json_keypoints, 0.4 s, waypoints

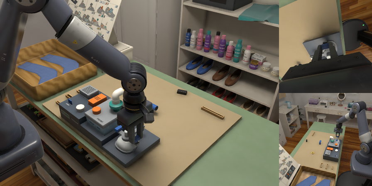R 382 -308 98, 0 0 -100, -100 -2 0, 25. Base. Camera -69 -800 716, 58 60 -56, 71 -70 -2
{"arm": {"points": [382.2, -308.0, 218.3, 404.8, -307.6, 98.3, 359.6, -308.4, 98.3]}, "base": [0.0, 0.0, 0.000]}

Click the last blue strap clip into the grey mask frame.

{"arm": {"points": [381.9, -308.2, 210.5, 392.0, -307.9, 90.5, 371.8, -308.3, 90.5]}}
